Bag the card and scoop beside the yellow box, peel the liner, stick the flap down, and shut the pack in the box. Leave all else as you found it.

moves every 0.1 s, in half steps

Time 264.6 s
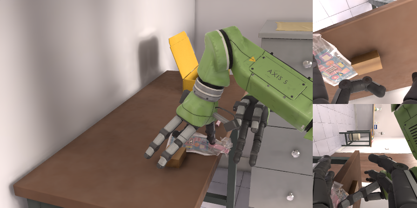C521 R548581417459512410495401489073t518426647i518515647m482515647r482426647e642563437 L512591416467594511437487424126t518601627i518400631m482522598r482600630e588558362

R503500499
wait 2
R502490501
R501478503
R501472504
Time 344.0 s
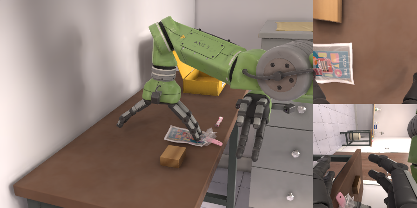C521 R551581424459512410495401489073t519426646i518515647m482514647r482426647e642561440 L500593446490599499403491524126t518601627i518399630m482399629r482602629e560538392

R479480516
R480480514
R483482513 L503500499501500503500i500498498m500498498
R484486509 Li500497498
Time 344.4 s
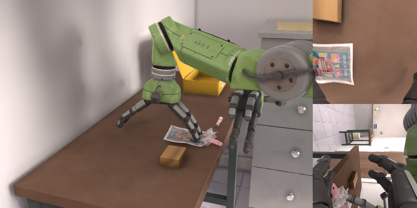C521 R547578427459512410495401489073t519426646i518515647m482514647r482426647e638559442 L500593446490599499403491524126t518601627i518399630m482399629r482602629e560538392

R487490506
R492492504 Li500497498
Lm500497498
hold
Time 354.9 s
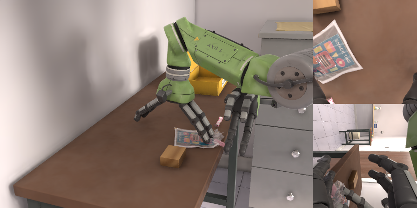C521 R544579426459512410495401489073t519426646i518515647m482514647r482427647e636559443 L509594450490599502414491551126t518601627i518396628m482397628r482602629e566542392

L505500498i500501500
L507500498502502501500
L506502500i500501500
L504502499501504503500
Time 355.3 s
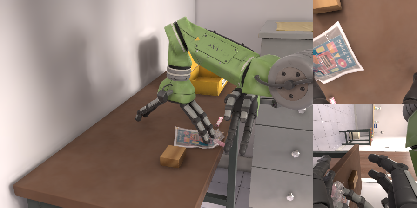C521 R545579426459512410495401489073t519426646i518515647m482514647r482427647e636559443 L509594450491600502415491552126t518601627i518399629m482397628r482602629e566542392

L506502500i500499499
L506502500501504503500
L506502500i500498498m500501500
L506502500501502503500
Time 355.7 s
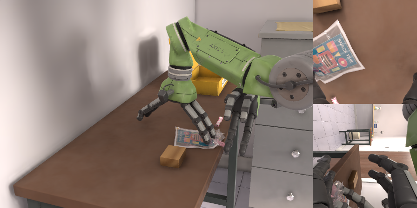C521 R544579426459512410495401489073t519426646i518515647m482514647r482427647e636559443 L510594451491600502416491554126t518601627i518399630m482398629r482602629e567543392

L508502501501502503500i500497498
L508502501501504503500m500498498
L506502500i500497498
L506500500501502503500m500496497
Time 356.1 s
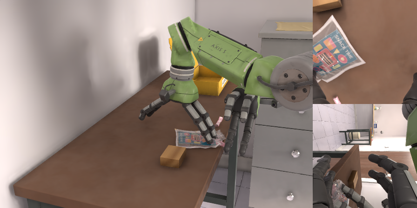C521 R545579426459512410495401489073t519426646i518515647m482514647r482427647e636559443 L511594451490600502418491556126t518601627i518395627m482399630r482602629e567543392

hold
L504500499502502501500i500502501
L503500499
Li500503502
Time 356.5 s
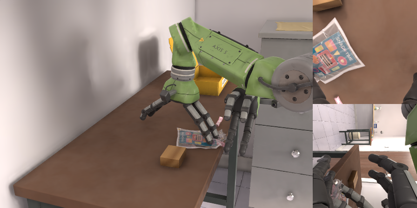C521 R545579426459512410495401489073t519426646i518515647m482514647r482427647e636559443 L512594451490600502418491557126t518601627i518398628m482397628r482602629e568544391

hold
L500498500
L497494497501496503500
L494488494501492503500
L491488490501486503500
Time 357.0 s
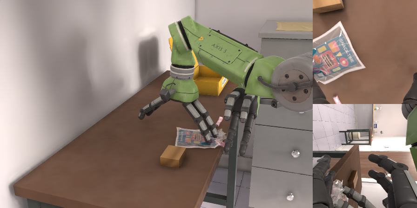C521 R544579426459512410495401489073t519426646i518515647m482514647r482427647e636559443 L511593450490599502416490553126t518601627i518399629m482397628r482602629e568543391

L488492487502482501500m500501501
L484496484500480500500
L484496484500480500500
L484496484500478500500e490498499
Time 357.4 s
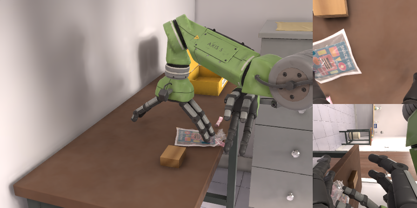C521 R544579426459512410495401489073t519426646i518515647m482514647r482427647e636559443 L508592448489599501410490543126t518601627i518399630m482397628r482602629e566542390

Re495496502 L484496484500478500500e489504500
L484496484500478500500e489502502
L484496484500480500500e489494500
L487498483500480500500e490492499
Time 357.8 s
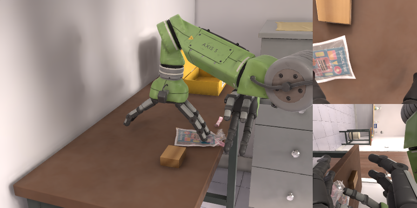C521 R544579426459512410495401489073t519426646i518515647m482514647r482427647e636558443 L504592444490599499404490526126t518601627i518399630m482397629r482602629e564542390

L488498485499480502500e491494501
L491502488499484502500e493496502
L494504492500492500500
L498506495
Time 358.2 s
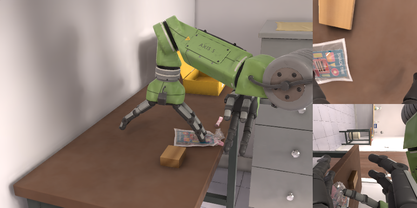C521 R544579426459512410495401489073t519426646i518515647m482514647r482427647e636558443 L502593442490599498402490517126t518601627i518399630m482397628r482602629e563542389

L501508498
Li500498499
L503502499
Li500499499
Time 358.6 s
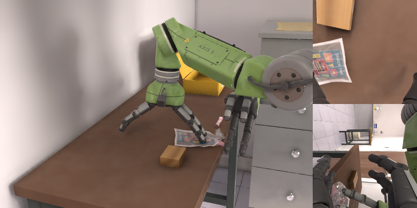C521 R544579426459512410495401489073t519426646i518515647m482514647r482427647e636558443 L502594442490599498402490517126t518601627i518397628m482397628r482602629e563542389

Lm500502501
R503496499
R501490498
R501484496
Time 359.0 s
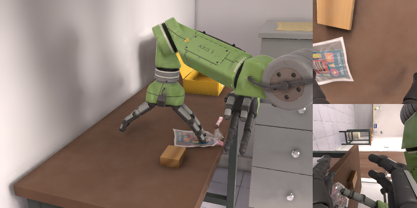C521 R544578426458512410495401489073t519426646i518515647m482514647r482427647e636558443 L502594442490600498402491517126t518601627i518398629m482399629r482602629e563542389

R499480496
R499480496 Lm500499499
R496480499
R494480500
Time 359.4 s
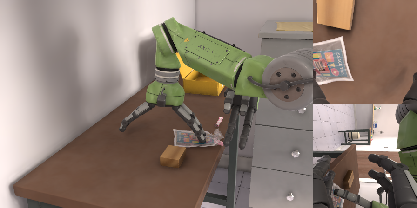C521 R544574426458512410495401489073t519426646i518515647m482514647r482427647e636557442 L502594442490600498402491517126t518601627i518398629m482399629r482602629e563542389

R491486501 Lm500498499
R491492501
R491498501 Lm500499499
R489498502 Li500499499
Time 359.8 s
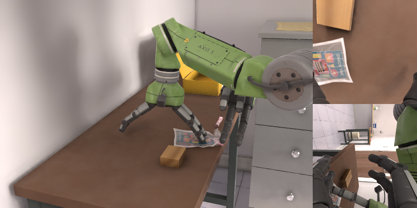C521 R541572426459512410495401489073t519426646i518515647m482514647r482427647e634556443 L502594442490600498402491517126t518601627i518398629m482397628r482602629e563542389

R489500502
R490500503 Li500498499
R492502504
R492502504
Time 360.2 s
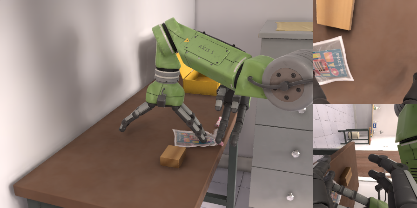C521 R539573427459512410495401489073t519426646i518515647m482514647r482427647e631555445 L502594442490599498402491517126t518601627i518395627m482397628r482602629e563542389

R492502504
R493504502 Li500502501
R493504502
R493504502 Li500502501
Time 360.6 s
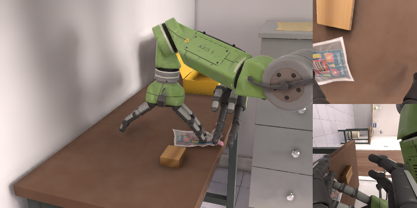C521 R537574428459512410495401489073t519426646i518515647m482514647r482427647e629554446 L502594442490599498402491517126t518601627i518397628m482398629r482602629e563542389

Li500502501
R500500500
hold
hold
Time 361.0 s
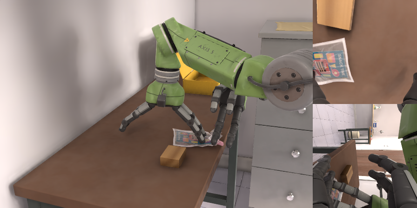C521 R537574428459512410495401489073t519426646i518515647m482514647r482427647e629554446 L502594442490600498402491517126t518601627i518399630m482398629r482602629e563542389

R498500499
R494500500
R491502501 Li500498498
R494504500
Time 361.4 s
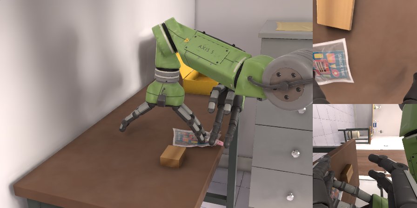C521 R535575428459512410495401489073t519426646i518515647m482514647r482427647e627553446 L502594442490600498402491517126t518601627i518399630m482398629r482602629e563542389

R496502501
R496504501 Li500497497
R497506501
R500506500
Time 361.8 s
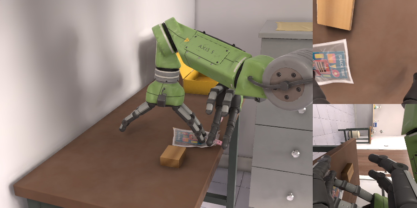C521 R534576428459512410495401489073t519426646i518515647m482514647r482430648e626552447 L502594442490600498402491517126t518601627i518400630m482398629r482602629e563542389

Li500496497
Li500495496
hold
hold
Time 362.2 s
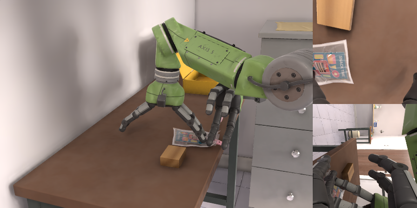C521 R534576428458512410495401489073t519426646i518515647m482514647r482431649e626552447 L502594442490600498402491517126t518601627i518396627m482398629r482602629e563542389

hold
R503498499
R503494499 Li500499499
R501488496
R500488487 Lm500498499
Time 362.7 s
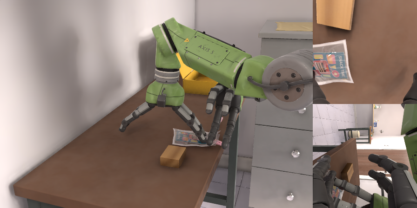C521 R534575428458512410495401489073t519426646i518515647m482514647r482428648e626553447 L502594442490600498402491517126t518601627i518396627m482398629r482602629e563542389

R498494480 Li500500499
R497498478 Li500501500
R497498478 Lm500501501
R497500478 Li500498498m500502501
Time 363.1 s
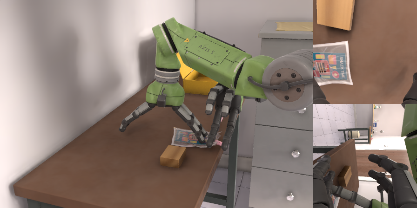C521 R533574424459512410495401489073t519426646i518515647m482514647r482427647e627553445 L502594442490599498402491517126t518601627i518399630m482395627r482602629e563542389

R498502482 Lm500503501
R500506489 Li500497497
R501510496 L502500501501498503500i500497497
R501512498
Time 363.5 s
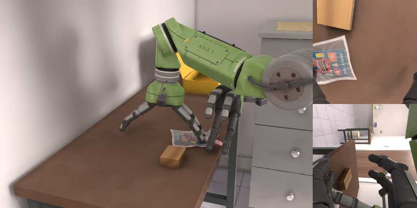C521 R533576421459512410495401489073t519426646i518515647m482514647r482427647e627554444 L502594442490600498402491517126t518601627i518399630m482400630r482602629e563542389

R502510501 Li500496497
R503504499 L501502498499500502500m500497497
R503496499 Li500496497m500496497
R501488498 Lm500495496
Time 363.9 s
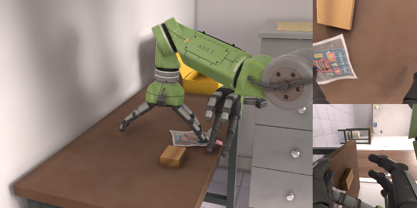C521 R533577422459512410495401489073t519426646i518515647m482514647r482427647e627554444 L502594442490600498402491517126t518601627i518396627m482401631r482602629e563542390

R502482501 Li500501500m500495496
R504484506
R505490515 Li500502501m500497497
R506496519
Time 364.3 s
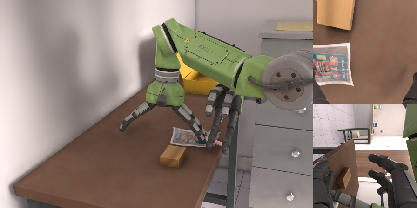C521 R533574423458512410495401489073t519426646i518515647m482514647r482427647e627554444 L502594442490599498402491517126t518601627i518398629m482397628r482602629e563542389

R505500521 Lm500498498
R505500523
R507498522
R507498522
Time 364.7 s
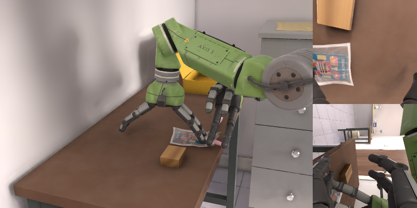C521 R534574428459512410495401489073t519426646i518515647m482514647r482427647e626553447 L502594442490599498402491517126t518601627i518398629m482397628r482602629e563542390

R507498522
R505500521
R504502518 Li500497498
R504506512
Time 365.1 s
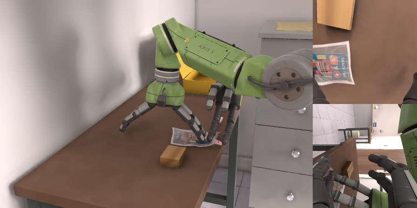C521 R535574432459512410495401489073t519426646i518515647m482514647r482429648e626552449 L502594442490599498402491517126t518601627i518397628m482397628r482602629e563542390

R502510505 Li500498498
R502510501
R503508499 Li500501501m500499499
R503502497 Li500501500
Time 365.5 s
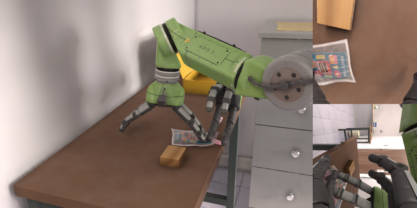C521 R535576433458512410495401489073t519426646i518515647m482514647r482434650e625551450 L502594442490599498402490517126t518601627i518396628m482397628r482602629e563542389

R503494499
R503490503
R504490508 Li500499499
R505494515
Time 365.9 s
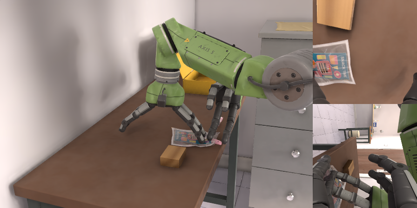C521 R535574434458512410495401489073t519426646i518515647m482514647r482430648e626551450 L502594442490599498402491517126t518601627i518399630m482397628r482602629e563542389

R506496519
R506500519 Li500498498
R504502518
R504506512
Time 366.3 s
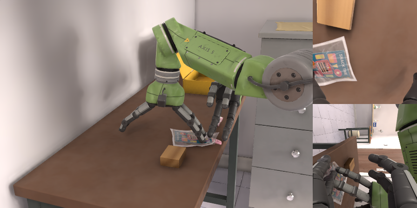C521 R536574438459512410495401489073t519426646i518515647m482514647r482431649e625550452 L502594442490599498402490516126t518601627i518398629m482397628r482602629e563542389

R503510503 Li500498498
R503512499
R503510499 Lm500500499
R501504498
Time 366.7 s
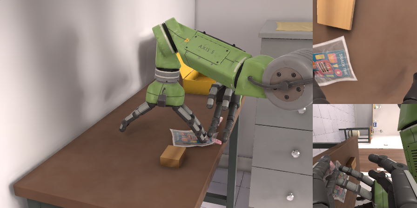C521 R536576438458512410495401489073t519426646i518515647m482514647r482436650e625550453 L502594442490599498402490517126t518601627i518398629m482398629r482602629e563542389

R501498498
R501490496
R503486497 Li500497498m500496497
Li500497498
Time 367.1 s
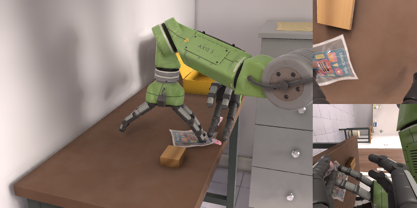C521 R536575438458512410495401489073t519426646i518515647m482514647r482430648e625550452 L502594442490600498402491517126t518601627i518397628m482399630r482602629e562542390

R501494498 Li500498498m500496497
Lm500498498
hold
R503498499 Li500501500
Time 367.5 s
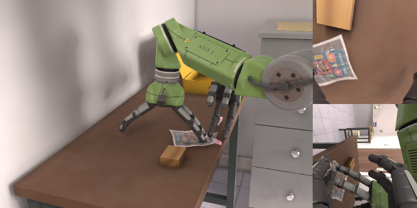C521 R536574438459512410495401489073t519426646i518515647m482514647r482428648e625550452 L502594442490599498402491517126t518601627i518396628m482397628r482602629e563542389

R506496494 Lm500499499
R514492484
R522490474
R528492470
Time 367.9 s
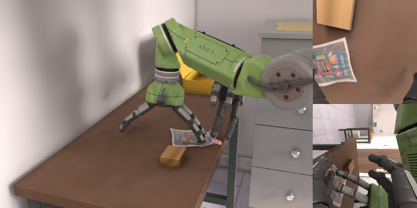C521 R538573435458512410495401489073t519426646i518515647m482514647r482427647e628552450 L502594442490600498402491517126t518601627i518399630m482397628r482602629e563542389

R530496468 Li500497497m500500499
R532500469 Li500496497
R532502469 Lm500499499
R532506469 Li500496497
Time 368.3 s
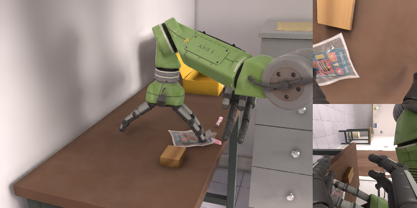C521 R545573429458513410495401489073t519426646i518515647m482514647r482427647e636557444 L502594442490600498402491517126t518601627i518397628m482399630r482602629e563542390

R529512472
R524518479 Lm500498498
R521524484 Li500501501
R519528488 Li500502501
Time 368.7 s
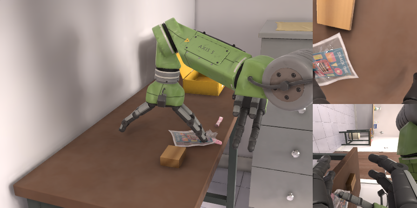C521 R550577424458512410495401489073t519426646i518515647m482514647r482427647e641560440 L502594442490599498402490517126t518601627i518395626m482398629r482602629e563542389

R519532490 Li500503502
R518532491
R513526492
R508512494
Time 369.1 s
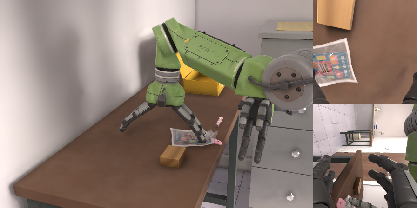C521 R553583423458512410495401489073t519426646i518515647m482514647r482427647e643562439 L502594442490599498402491517126t518601627i518398629m482398629r482602629e563542390

hold
Lm500498498
R500500500
L500496500
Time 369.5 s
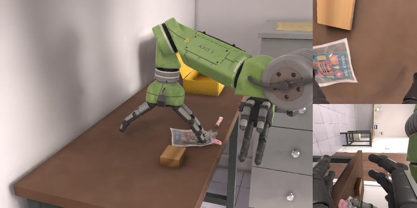C521 R553583422459512410495401489073t519426646i518515647m482514647r482427647e644562438 L502594442490599498402491517126t518601627i518398629m482398629r482602629e563542390

L498490499i500499499
L497484501
L497480501m500498499
L501476503502502501500i500499499m500499499
